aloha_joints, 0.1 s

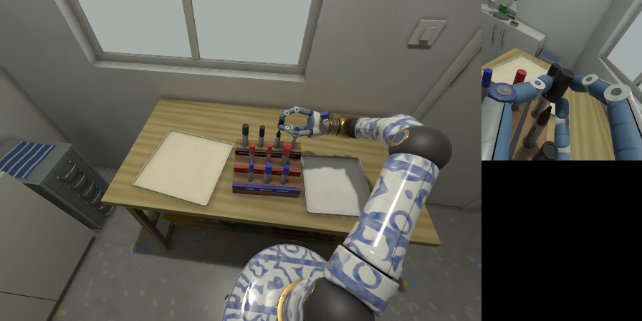R joints 31 61 24 76 61 91 -38, 590 92 238, -4 100 0, 100 4 -5, 24, tips 0 -21 147, 16 10 146, -18 11 146. Torso joints 534. Base. Camera 15 161 751, 61 8 -79, 13 -99 0
[0.535, 1.070, 0.419, 1.324, 1.064, 1.590, -0.668, 0.17, 0.000, -0.021, 0.147, 0.016, 0.010, 0.146, -0.018, 0.011, 0.146, 0.534, 0.000, 0.000, 0.000]

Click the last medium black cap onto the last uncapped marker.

[0.533, 1.074, 0.417, 1.320, 1.062, 1.589, -0.668, 0.06, 0.000, -0.015, 0.145, 0.014, 0.007, 0.145, -0.015, 0.007, 0.144, 0.534, 0.000, 0.000, 0.000]
